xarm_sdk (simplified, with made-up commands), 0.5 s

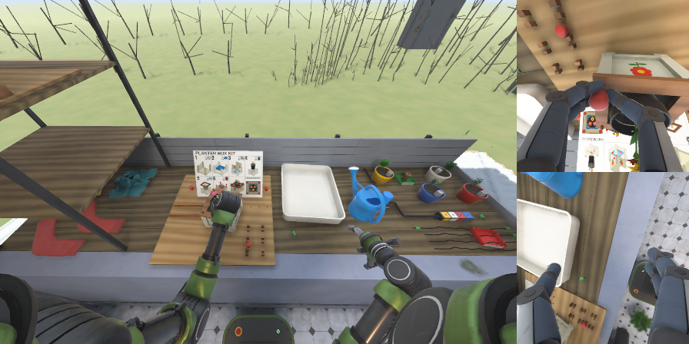R 370 -390 256, 37 -18 -91, -90 -29 -31, 124, tips 0 -71 145, 12 70 147, -12 70 147. L 541 146 177, 21 -14 -97, 30 95 -7, 4, tips 0 11 142, 12 -7 144, -12 -13 146. Base. Head 0 46. Camera 112 -1 928, 70 0 -72, 0 -100 0
right.set_servo_cartesian([370.4, -390.0, 255.5, -161.3, -15.7, -77.4])
right.set_gripper_position(836)
right.move_thumb(0.0, -71.2, 145.3)
right.move_index(11.5, 70.0, 146.8)
right.move_middle(-11.5, 69.7, 146.8)
left.set_servo_cartesian([541.3, 146.1, 177.0, -175.8, 14.1, 163.7])
left.set_gripper_position(27)
left.move_thumb(0.0, 10.8, 142.1)
left.move_index(11.5, -7.1, 143.7)
left.move_middle(-11.5, -13.4, 145.6)
base.move(0.0, 0.0, 0.0)
head.move(-0.1, 45.7)

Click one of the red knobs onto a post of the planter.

right.set_servo_cartesian([372.0, -390.1, 254.4, -161.3, -15.7, -77.3])
right.set_gripper_position(834)
right.move_thumb(0.0, -71.2, 145.4)
right.move_index(11.5, 69.9, 146.8)
right.move_middle(-11.5, 69.6, 146.9)
left.set_servo_cartesian([543.0, 145.9, 176.2, -175.8, 14.0, 163.7])
left.set_gripper_position(0)
left.move_thumb(0.0, -6.6, 133.3)
left.move_index(11.5, 6.9, 137.4)
left.move_middle(-11.5, 4.8, 137.3)
base.move(-0.1, -0.1, 0.0)
